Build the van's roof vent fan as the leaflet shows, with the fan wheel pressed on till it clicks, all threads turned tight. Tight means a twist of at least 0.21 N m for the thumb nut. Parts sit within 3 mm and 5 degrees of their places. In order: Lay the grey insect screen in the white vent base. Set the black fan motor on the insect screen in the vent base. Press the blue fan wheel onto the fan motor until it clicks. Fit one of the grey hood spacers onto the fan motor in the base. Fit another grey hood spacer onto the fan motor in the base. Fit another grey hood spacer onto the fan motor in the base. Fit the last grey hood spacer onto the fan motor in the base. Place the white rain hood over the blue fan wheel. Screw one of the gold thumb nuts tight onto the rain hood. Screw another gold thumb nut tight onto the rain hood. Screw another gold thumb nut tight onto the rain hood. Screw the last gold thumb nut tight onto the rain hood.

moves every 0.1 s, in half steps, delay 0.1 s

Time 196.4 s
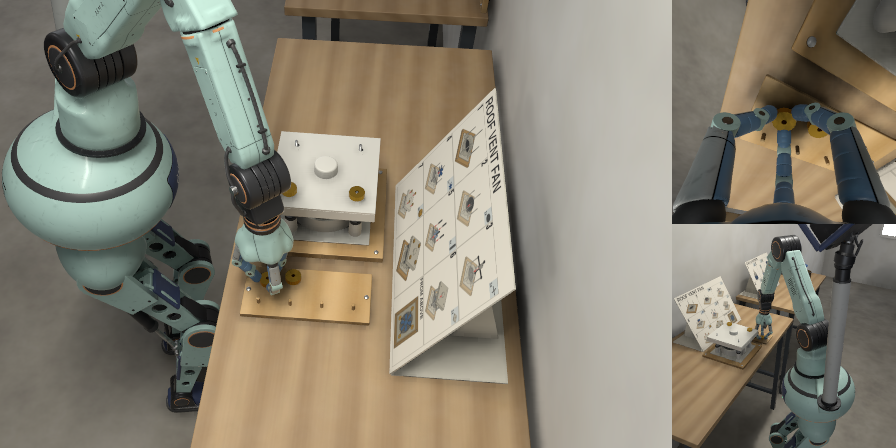C550 R474763437500600500599500488021t500483646i516509646m483510646e444629475

R501460502500494500500
R501436510502480499500
R504416520502464499500
R506404525500454500500
R506406527500450500500
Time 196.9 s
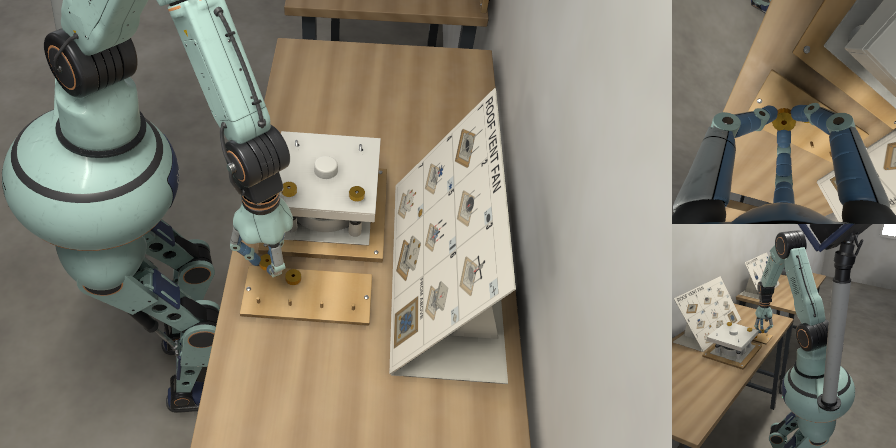C550 R475749439500600500600500503020t500483646i516509646m483510646e437622482

R507420536500440500500
R509440548501430502500
R511468555503426501500
R512488559502424499500
R513496561502424499500
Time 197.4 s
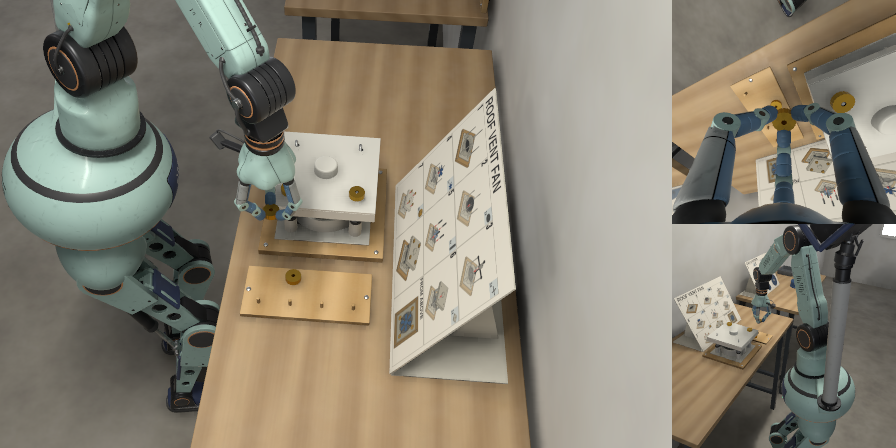C550 R477731451500600500581500559020t500483646i516509646m483510646e427614496

R513494563500422500500
R511492562500422500500
R511492562503424501500
R511492562503424501500
R511492562502422499500
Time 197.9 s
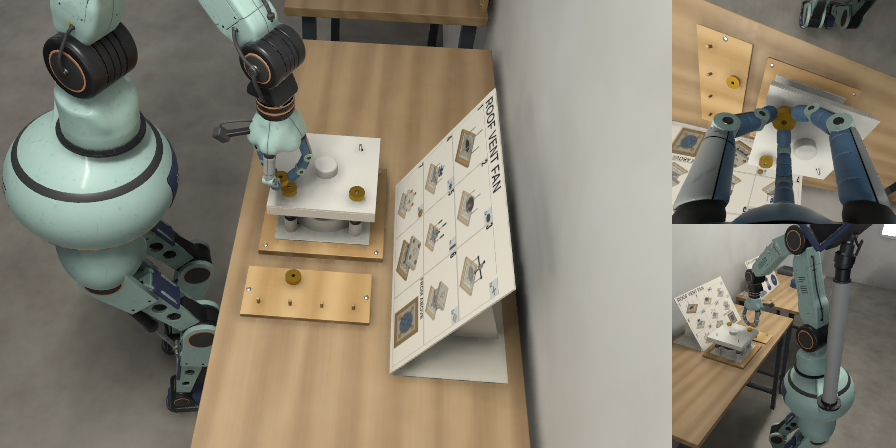C550 R480729468500600500520500598020t500483646i516509646m483510646e423612503

R513490561502422499500i482492490m518489490
R511490562502424499500
R511492562502424499500
R511492562502424499500
R512492559502426499500
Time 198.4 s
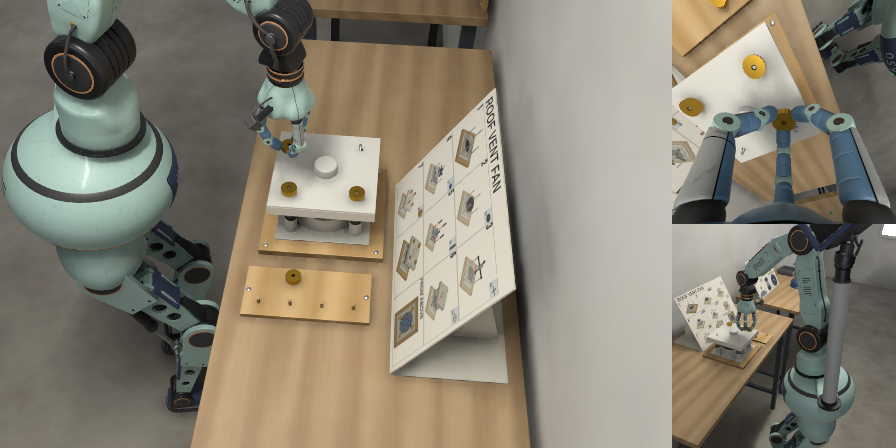C550 R483727485500600500448500586020t500483646i515510646m482509646e419610508

R511492555502430499500
R509498541500448500500
R504504526500466500500
R502504512503484501500i484490491
hold
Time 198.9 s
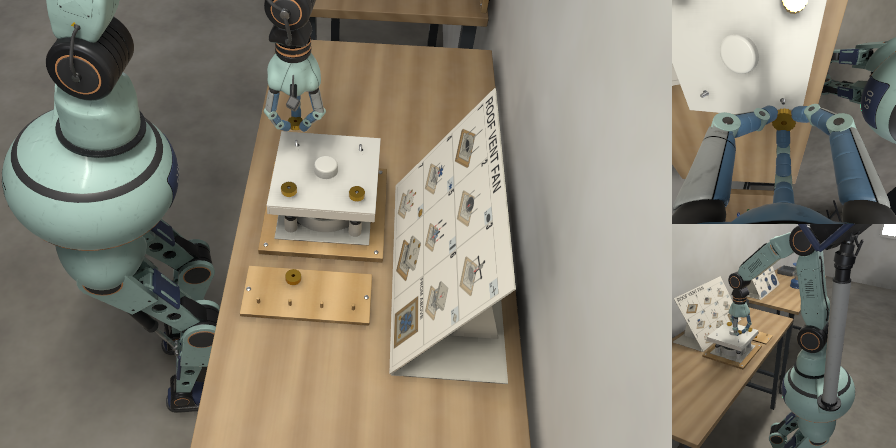C550 R485726498500600499411500545020t500483646i515510646m482509646e418610511

Rm520490489
hold
hold
hold
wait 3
R500502500
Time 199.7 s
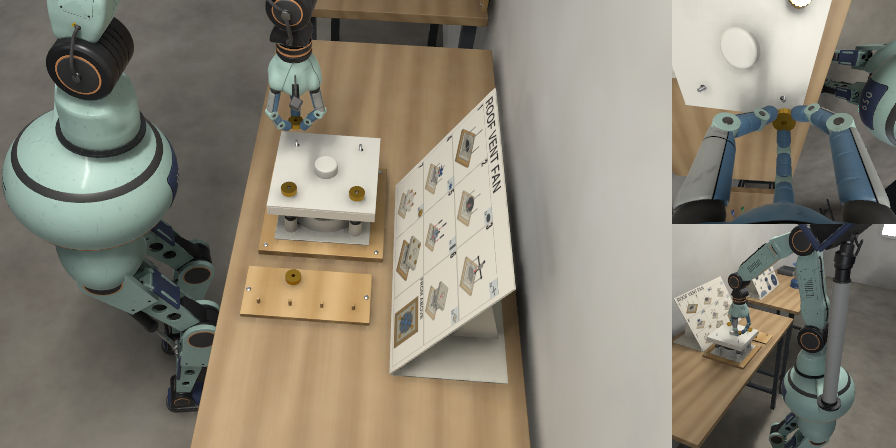C550 R485726498500600500410499544020t500483646i515509646m483510646e419610510

R501506497
R501510497499500498500
R501510497
R499510498
R499510498
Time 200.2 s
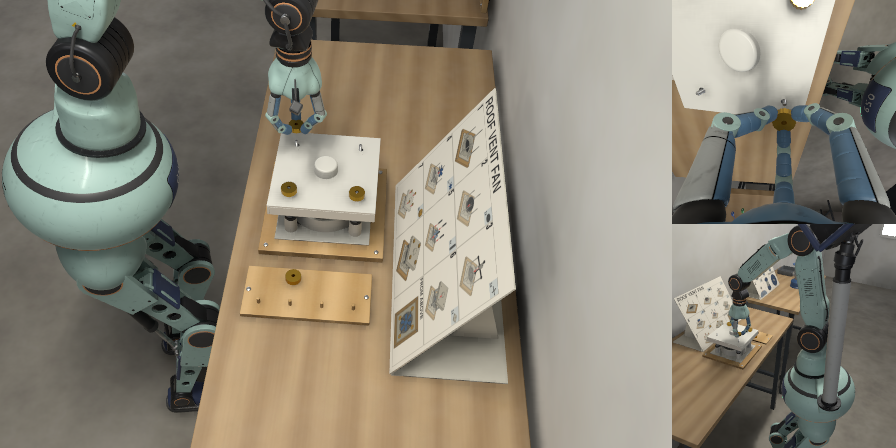C550 R485728498500600500410500544020t500483646i515509646m483510646e420610510

R499510498
R501510497
R501512497
R499512498499500498500
R499510498
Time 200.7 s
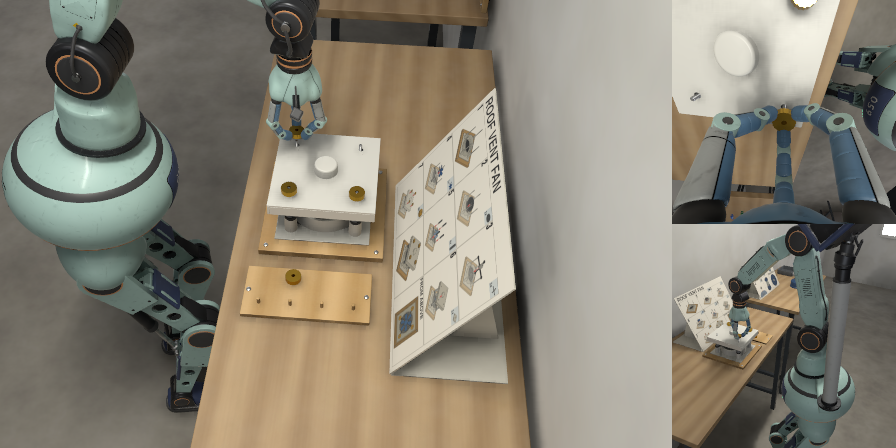C550 R485731497500600500410500544020t500483646i515509646m483510646e422611510

R499510498
R500510500
R500510500
R500510500
R500512500
